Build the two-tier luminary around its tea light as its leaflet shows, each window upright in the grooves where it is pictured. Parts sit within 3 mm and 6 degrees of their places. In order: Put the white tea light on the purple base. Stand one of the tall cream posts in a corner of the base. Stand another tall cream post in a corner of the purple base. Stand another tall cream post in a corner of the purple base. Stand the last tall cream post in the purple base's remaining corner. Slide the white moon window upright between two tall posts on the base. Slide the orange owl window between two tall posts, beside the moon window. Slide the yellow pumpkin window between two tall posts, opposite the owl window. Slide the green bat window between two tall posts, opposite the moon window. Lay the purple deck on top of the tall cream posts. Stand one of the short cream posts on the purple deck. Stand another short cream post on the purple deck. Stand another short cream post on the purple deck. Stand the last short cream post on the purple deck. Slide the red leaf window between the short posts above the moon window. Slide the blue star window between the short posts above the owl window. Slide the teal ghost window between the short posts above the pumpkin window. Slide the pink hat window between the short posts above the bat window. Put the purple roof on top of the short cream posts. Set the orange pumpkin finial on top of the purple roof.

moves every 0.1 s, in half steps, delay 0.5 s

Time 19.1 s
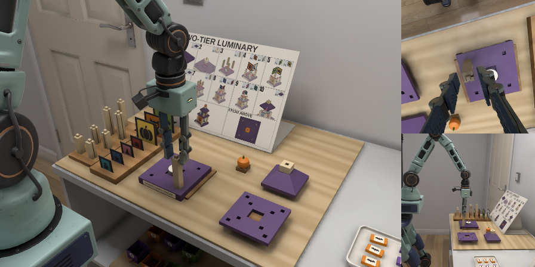C531 R480625437500600501418500557034e437489399

R443502591
R444500592
R444502595e475528552
R446502594
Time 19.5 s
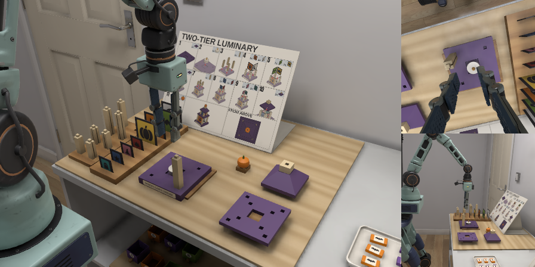C531 R473615448501600500418500557034e431487396

R444502592
R444502592
R446502594
R446502594
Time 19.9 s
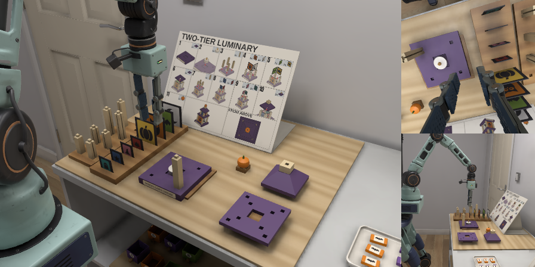C531 R460616471501600500418501557034e426493410

R444502592501500501500
R444502592
R448504588
R451508582
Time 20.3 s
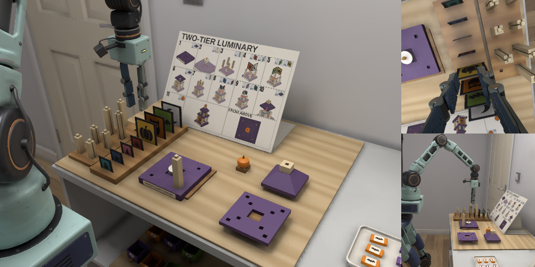C531 R449616489501600500418501557034e422499418

R469522552
R490532521
R500522503
hold
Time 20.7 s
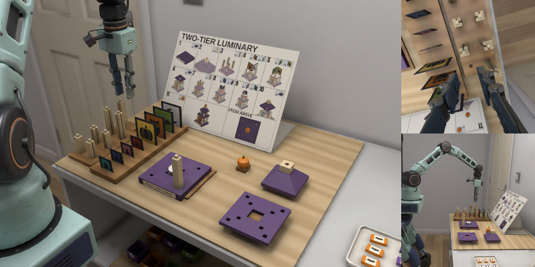C531 R436616512500600499418501557034e418514433

R500500500
hold
hold
R501510501500498500500
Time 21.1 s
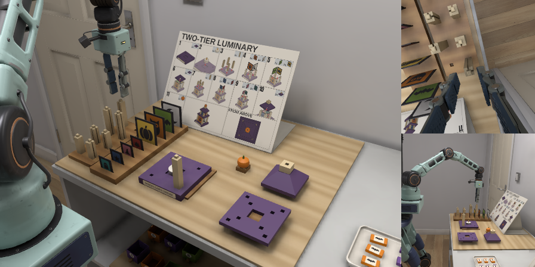C531 R432621519500600500418500557034e417521438

R501522501
R501536501
R500542500
R500538500
R500528500
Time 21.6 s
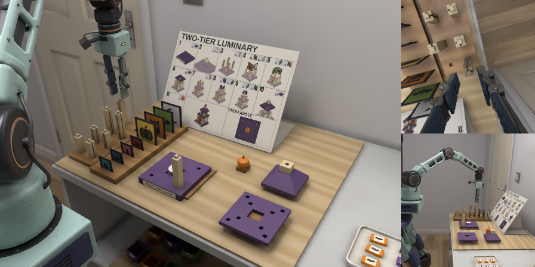C531 R431621519500600500418500557034e417521438

R499514499
hold
hold
R500500503500500500474
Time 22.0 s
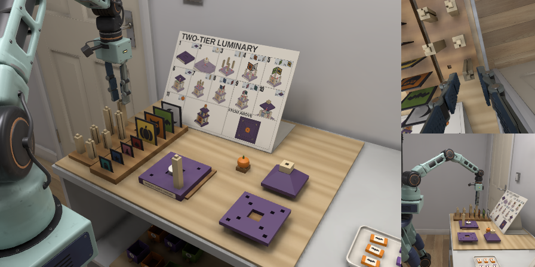C531 R432629519500600500417500556034e417525440

hold
R500500500
hold
hold
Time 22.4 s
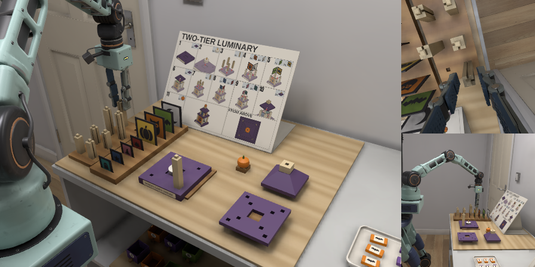C531 R432632519500600500417500556034e417525440

hold
R500496500
R500482500
R501462499
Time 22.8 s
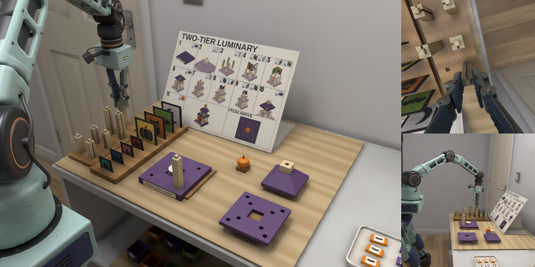C531 R432632519500600500417500556018e417525440

R506436494
R512418489
R526412475e502452468
R539418460
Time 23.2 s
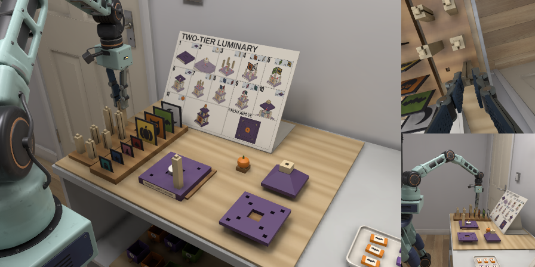C531 R431632519500600500417500556017e417525440

R551438446
R564460434
R570482428
R571494427
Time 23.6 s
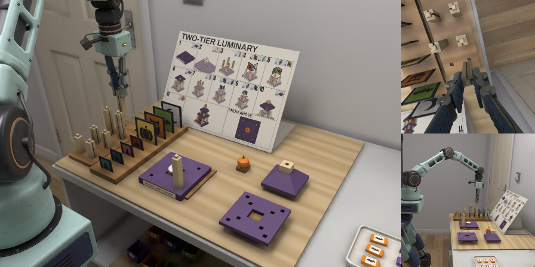C531 R433617517500600501417500556017e417516434

R571500427
R571502427
R572504425
R574504424
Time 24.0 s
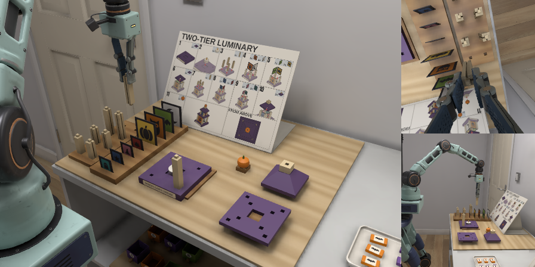C531 R445605505500600501417500556017e422504424

R574504424
R572504425
R571504427
R572508425
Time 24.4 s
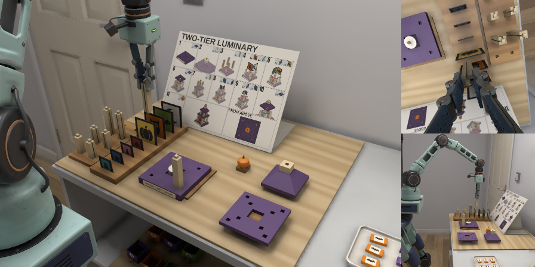C531 R461605489500600501417500556017e428497415

R567526431
R561548439
R543570459499502499500e525520520
R526580475e522526532
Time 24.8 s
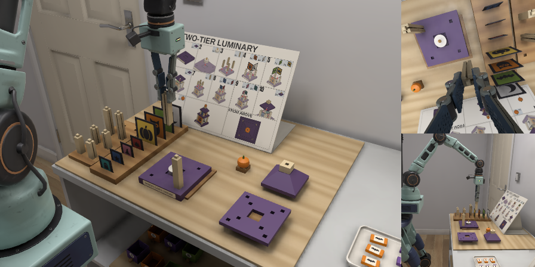C531 R477606472500600500417500556017e433493408

R510568488e518524527
R502546496e511516517
R501522499e505508509
R500508500e501502501
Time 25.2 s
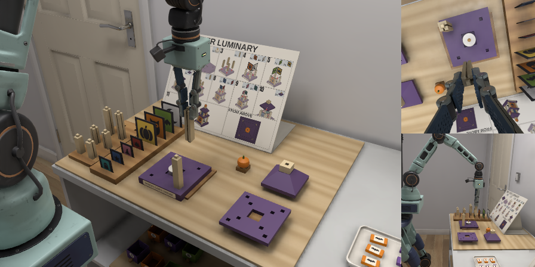C531 R490613458499600500417500556017e440494407

hold
hold
R499506501
R499514501
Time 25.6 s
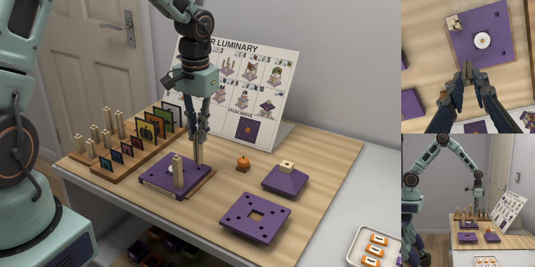C531 R493626455500600500418500557017e443498412

R499518501
R499516501
R500510500
hold
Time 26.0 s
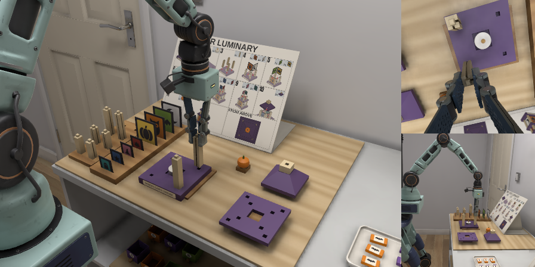C531 R493627455500600500418500557017e443499412

hold
R500502500500500500517
hold
hold
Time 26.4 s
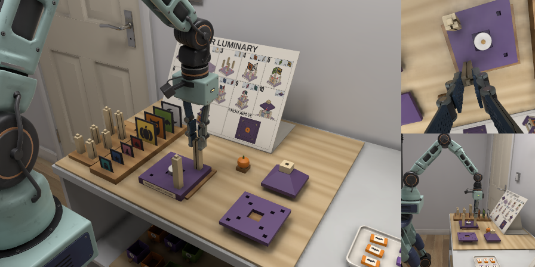C531 R492630456500600500418500557017e444500414

hold
R500490500
R500474500
R499456501
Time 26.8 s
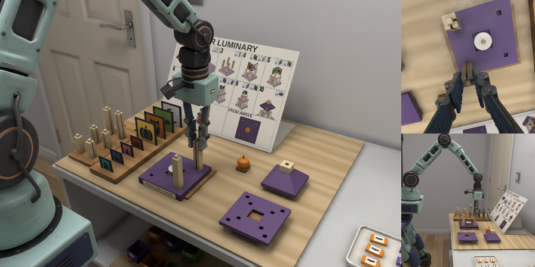C531 R493630455500600500418500557024e444500413

R497444503
R484438510
R463440525
R441454543
